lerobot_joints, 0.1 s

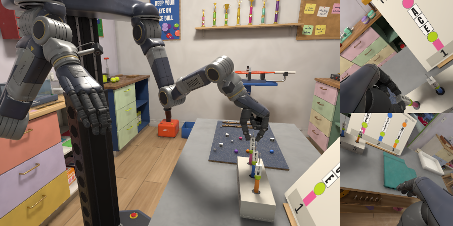R joints 83 29 -75 140 29 -104 18, 355 -240 250, 0 0 -100, 100 0 0, 96, tips 15 -12 123, 21 106 124, 4 106 125, -13 107 122, -28 104 102. L joints -6 34 -10 78 -19 -83 40, 601 157 147, 0 0 -100, -89 -45 0, 4, tips 15 -32 124, 16 -58 126, 6 -44 73, -10 -41 64, -22 -39 58. Torso joints 667. Base. Camera 826 -493 412, -64 72 -28, 75 66 -2
{"right_j1.pos": 82.6, "right_j2.pos": 29.1, "right_j3.pos": -74.7, "right_j4.pos": 139.9, "right_j5.pos": 28.8, "right_j6.pos": -104.3, "right_j7.pos": 18.2, "right_grip.pos": 100, "right_thumb_x.pos": 14.9, "right_thumb_y.pos": -12.0, "right_thumb_z.pos": 123.1, "right_index_x.pos": 21.1, "right_index_y.pos": 105.6, "right_index_z.pos": 124.2, "right_middle_x.pos": 4.0, "right_middle_y.pos": 106.3, "right_middle_z.pos": 125.3, "right_ring_x.pos": -12.5, "right_ring_y.pos": 106.7, "right_ring_z.pos": 121.6, "right_little_x.pos": -28.2, "right_little_y.pos": 104.3, "right_little_z.pos": 102.2, "left_j1.pos": -6.0, "left_j2.pos": 33.7, "left_j3.pos": -9.8, "left_j4.pos": 78.1, "left_j5.pos": -18.7, "left_j6.pos": -83.0, "left_j7.pos": 39.9, "left_grip.pos": 4, "left_thumb_x.pos": 15.0, "left_thumb_y.pos": -31.7, "left_thumb_z.pos": 124.3, "left_index_x.pos": 16.1, "left_index_y.pos": -57.8, "left_index_z.pos": 125.8, "left_middle_x.pos": 5.8, "left_middle_y.pos": -43.8, "left_middle_z.pos": 72.9, "left_ring_x.pos": -9.6, "left_ring_y.pos": -40.7, "left_ring_z.pos": 64.0, "left_little_x.pos": -21.7, "left_little_y.pos": -39.0, "left_little_z.pos": 58.4, "t1.pos": 667.2, "forward.pos": 0.0, "left.pos": 0.0, "turn_left.pos": 0.0}

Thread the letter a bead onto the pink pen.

{"right_j1.pos": 82.6, "right_j2.pos": 29.1, "right_j3.pos": -74.6, "right_j4.pos": 139.9, "right_j5.pos": 28.8, "right_j6.pos": -104.3, "right_j7.pos": 18.2, "right_grip.pos": 100, "right_thumb_x.pos": 14.9, "right_thumb_y.pos": -12.0, "right_thumb_z.pos": 123.1, "right_index_x.pos": 21.1, "right_index_y.pos": 105.6, "right_index_z.pos": 124.2, "right_middle_x.pos": 3.9, "right_middle_y.pos": 106.3, "right_middle_z.pos": 125.3, "right_ring_x.pos": -12.6, "right_ring_y.pos": 106.7, "right_ring_z.pos": 121.6, "right_little_x.pos": -28.2, "right_little_y.pos": 104.3, "right_little_z.pos": 102.2, "left_j1.pos": -6.0, "left_j2.pos": 33.7, "left_j3.pos": -9.8, "left_j4.pos": 78.1, "left_j5.pos": -18.7, "left_j6.pos": -83.0, "left_j7.pos": 39.9, "left_grip.pos": 1, "left_thumb_x.pos": 15.8, "left_thumb_y.pos": -34.2, "left_thumb_z.pos": 123.7, "left_index_x.pos": 15.7, "left_index_y.pos": -55.1, "left_index_z.pos": 125.5, "left_middle_x.pos": 5.8, "left_middle_y.pos": -43.6, "left_middle_z.pos": 73.6, "left_ring_x.pos": -9.6, "left_ring_y.pos": -40.8, "left_ring_z.pos": 63.9, "left_little_x.pos": -21.5, "left_little_y.pos": -39.0, "left_little_z.pos": 58.4, "t1.pos": 667.2, "forward.pos": 0.1, "left.pos": 0.0, "turn_left.pos": 0.0}
